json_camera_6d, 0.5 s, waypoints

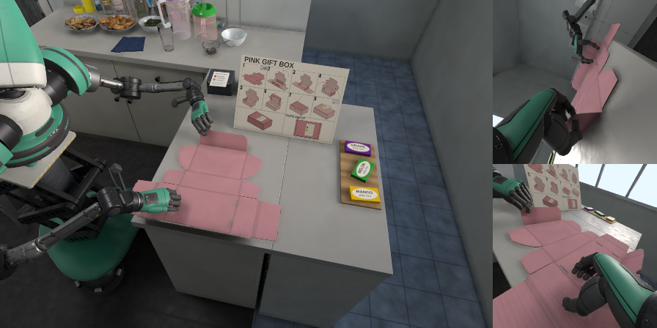R -280 124 993, -4 31 95, 97 -23 12, 50, tips 15 14 125, 21 79 125, 4 79 125, -12 80 121, -28 82 110. L -155 -115 1175, 48 83 30, 10 -39 92, 0, tips 18 -37 106, 19 -51 108, 6 -44 68, -10 -40 60, -21 -40 54. Base. Camera 1672, 2 -64 -76
{"right": {"position": [-0.280, 0.124, 0.993], "rotation": [-0.258, -0.923, 0.287, 0.965, -0.234, 0.115], "gripper": 0.050, "thumb": [0.015, 0.014, 0.125], "index": [0.021, 0.079, 0.125], "middle": [0.004, 0.079, 0.125], "ring": [-0.012, 0.080, 0.121], "little": [-0.028, 0.082, 0.110]}, "left": {"position": [-0.155, -0.115, 1.175], "rotation": [-0.871, 0.410, 0.272, 0.104, -0.388, 0.916], "gripper": 0.000, "thumb": [0.018, -0.037, 0.106], "index": [0.019, -0.051, 0.108], "middle": [0.006, -0.044, 0.068], "ring": [-0.010, -0.040, 0.060], "little": [-0.021, -0.040, 0.054]}, "base": [0.000, 0.000, 0.000]}

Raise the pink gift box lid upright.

{"right": {"position": [-0.281, 0.136, 1.005], "rotation": [-0.257, -0.923, 0.286, 0.965, -0.232, 0.118], "gripper": 0.050, "thumb": [0.014, 0.015, 0.124], "index": [0.021, 0.079, 0.126], "middle": [0.004, 0.079, 0.125], "ring": [-0.012, 0.080, 0.121], "little": [-0.028, 0.082, 0.110]}, "left": {"position": [-0.157, -0.134, 1.126], "rotation": [-0.850, 0.359, 0.386, 0.121, -0.579, 0.806], "gripper": 0.000, "thumb": [0.019, -0.048, 0.101], "index": [0.021, -0.042, 0.101], "middle": [0.007, -0.044, 0.064], "ring": [-0.010, -0.041, 0.057], "little": [-0.021, -0.040, 0.052]}, "base": [0.000, 0.000, 0.000]}
